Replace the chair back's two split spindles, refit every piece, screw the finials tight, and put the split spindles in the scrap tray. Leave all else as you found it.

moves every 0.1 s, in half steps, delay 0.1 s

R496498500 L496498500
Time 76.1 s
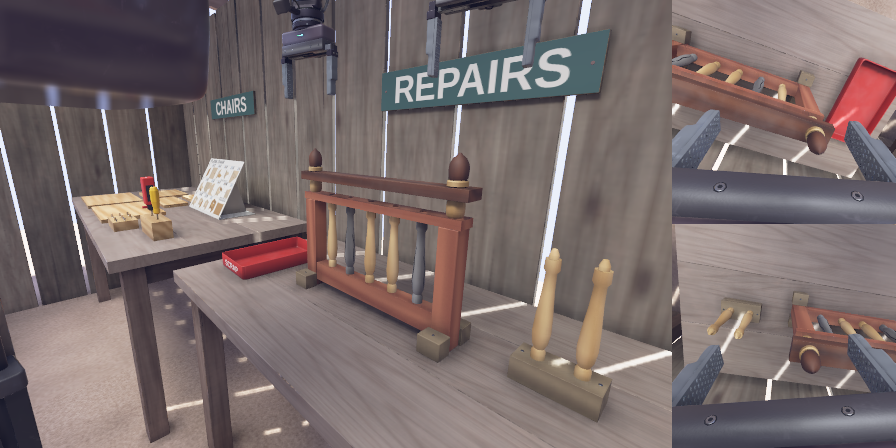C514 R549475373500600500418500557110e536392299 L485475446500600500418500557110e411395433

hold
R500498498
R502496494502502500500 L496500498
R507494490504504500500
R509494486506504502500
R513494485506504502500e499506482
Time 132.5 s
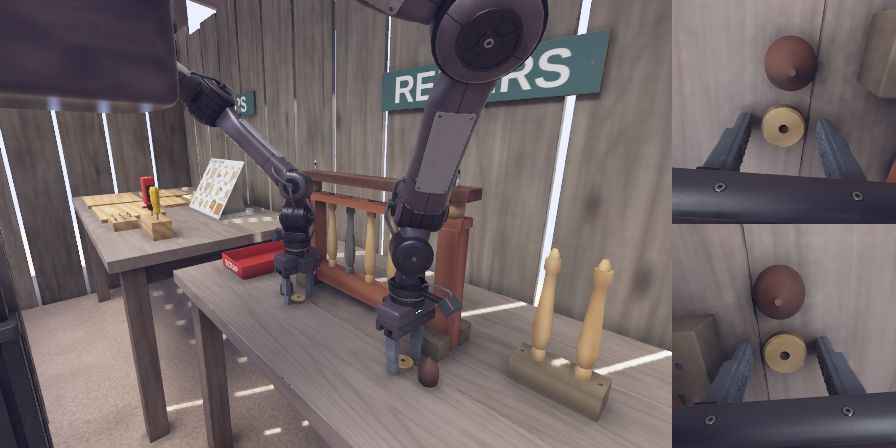C514 R532598383500600500425500434056e534470336 L476598447500600500576500565056e424476459

R498444500 L498444500
R498422500500500500510 L496422500500500498510
R498406502 L496406502
R496398504e516444473 L496400504e486440529
R496396504e511446477 L496396506
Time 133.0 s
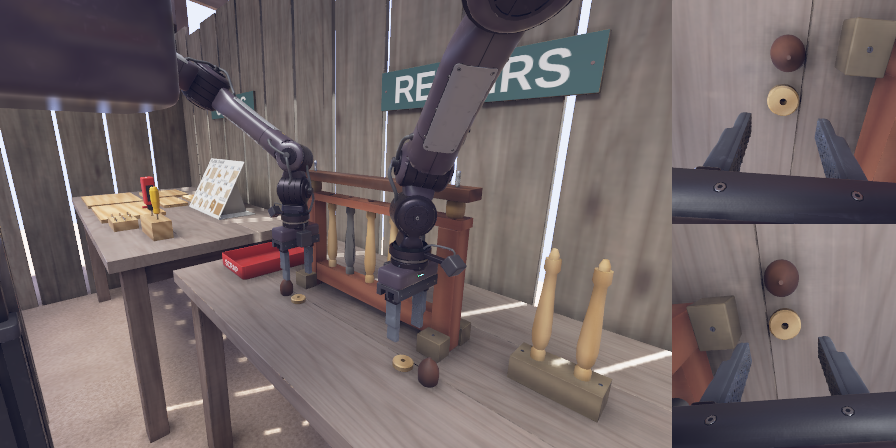C514 R532579384500600500425500434065e538460329 L476579447501600500576499566060e420466466

R496396504e507450478 L496396506500500502500
R496396506e505454482 L496398506
R496396506e503456484 L496398506
R496398506e503456484 L494398506
R496396508 L494396508
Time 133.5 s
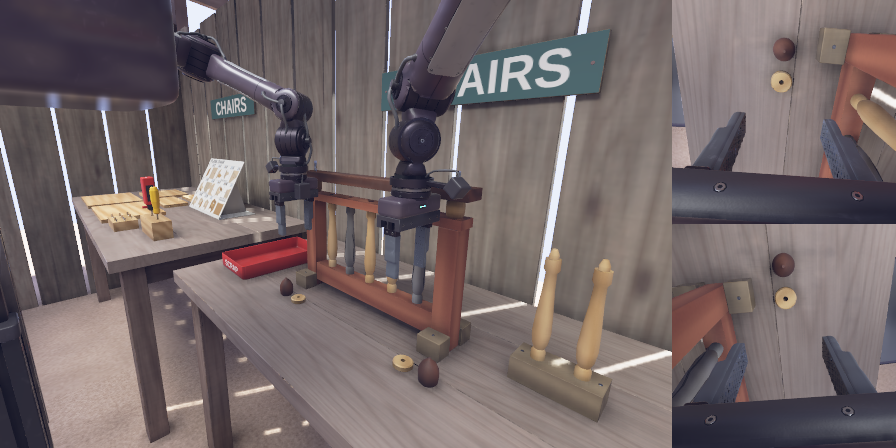C514 R531550385500600500425500434066e540446321 L475550449500600501576499565066e414449473

R494398506 L494396508e484438505
R496396506e496450494 L498396506e494416498
R498398508e494434502 L498400508e492410492
R501404510e489424509 L499402510e493414486
R511418523e487432521 L511416521e501434484
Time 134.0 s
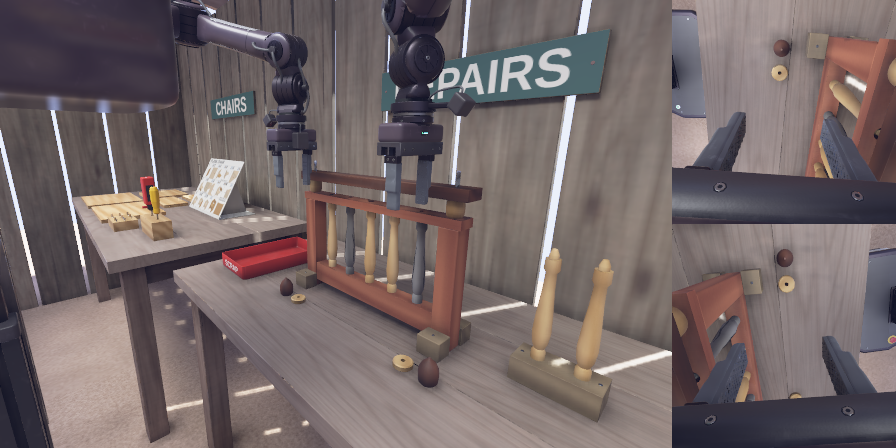C514 R531522387500600500425500434066e539432317 L475522451500600501576500565066e409429474

R524438533e490456531 L524440533e511450481
R543460549e495476548 L543462551e529464476
R559478561e496486562 L559478561e543484476
R559494561 L559494561e549502479
R551504553 L551506553e549512479
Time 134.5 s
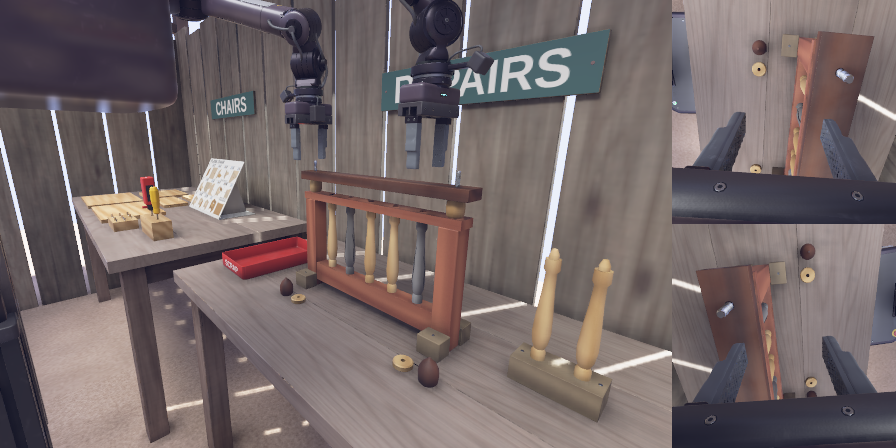C514 R542510400500600500425500434066e536420327 L486510464500600500576500565066e413416468

R534520536 L534520536
R517534519 L517534519
R506542506 L504544506
R498544502 L500544500
R498536500 L498536500
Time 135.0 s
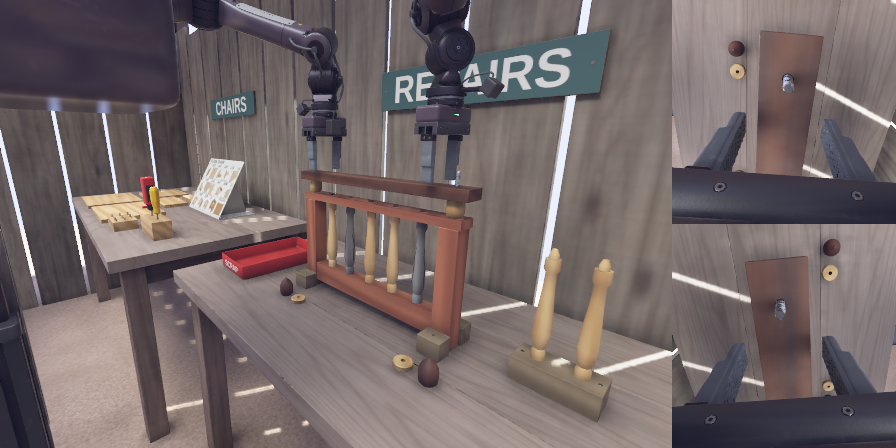C514 R549518407500600500425499434066e536424337 L493518471500600500576500565066e422421465

R498522498500500498460 L496522500500500498460
R496510498500500498460 L496510500500500498460
R496502500502500500460 L496504498500500500460
hold
R498498498500500500460
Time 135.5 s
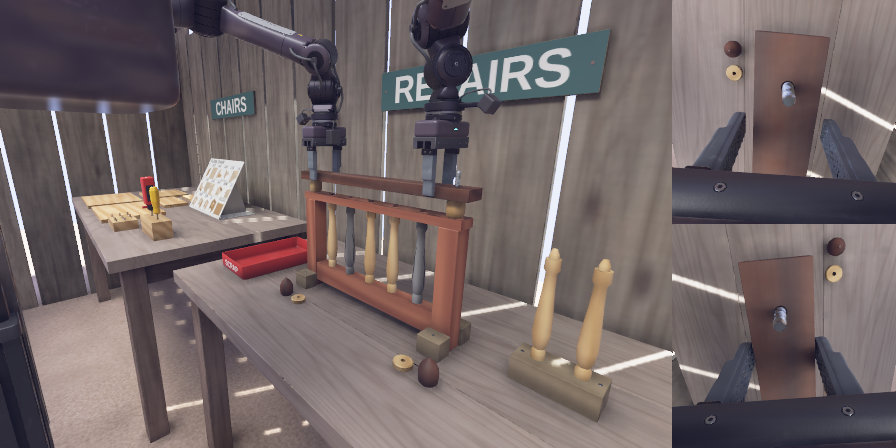C514 R549523407500600500425500434048e537427338 L493523471500600500576500565060e423425466

R498498498500500500490 L498498500500500500460
R498498498500500500490 L498498500500500500490
R498498500500500500490 L496498500500500500490
L496498500500500500490
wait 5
R498486498 L496486500
R498470498 L496470500
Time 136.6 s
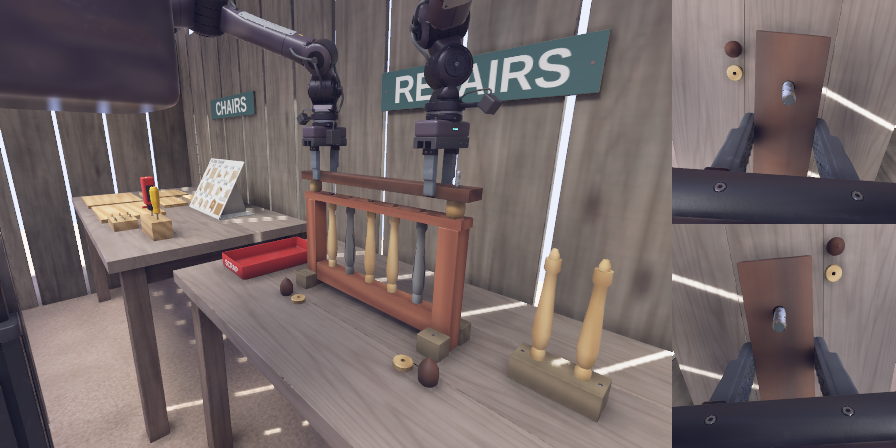C514 R549523407500600500425500434047e537427338 L493523471500600500576500565048e423425466

R498444498 L496444500
R498422498e490462499 L496422500
R496414498e486452501 L494414498
R492418494e482448501 L490420493
R483440483e486460491 L481442485e487460489
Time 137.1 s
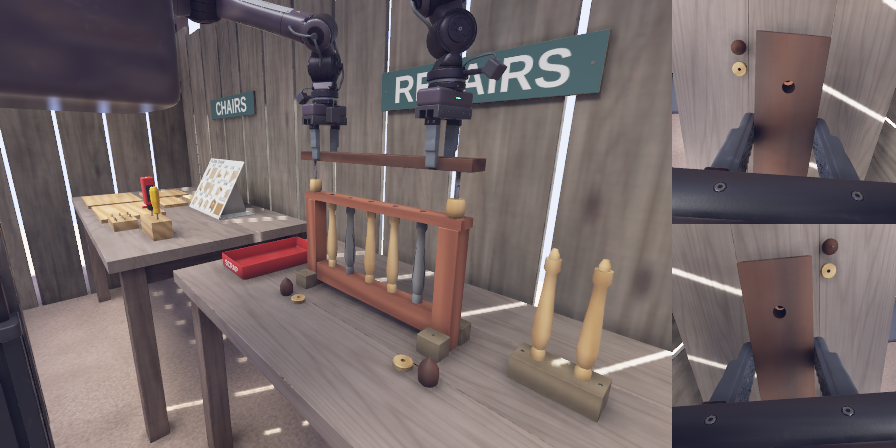C514 R549505407500600501425500434048e534416335 L493505471500600500576500566048e420415464

R470460472e491470479 L470462472500500500500e478468497
R453480453e494476460 L453480453e463482510
R438494436e497490446 L437494438e455492517
R428502428e502504438 L428502430e453498517
R426510428e501514442 L426510428e455504519
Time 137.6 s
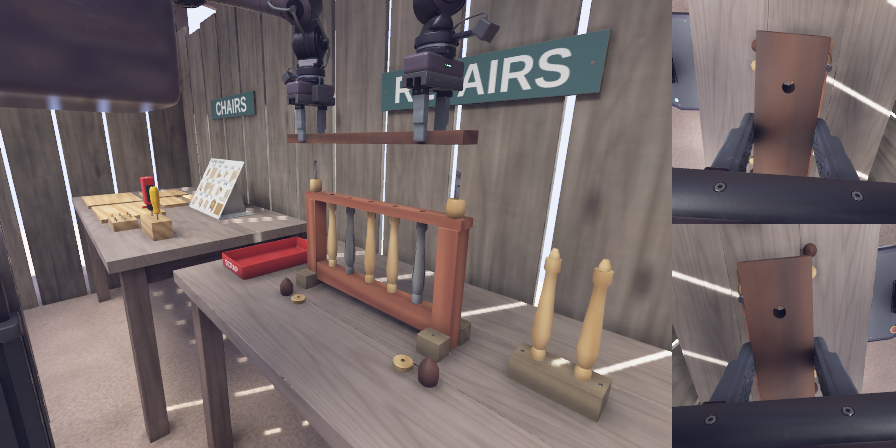C514 R539499397500600501425500434047e533411324 L483499461500600501576500566048e411409466

R432528432e505522450 L430528432e467514518
R439548438e506530460 L439548438e481522517
R451568449 L451570451e495532516
R462584458 L462584460e511544515
R472592466 L472592466e521558515
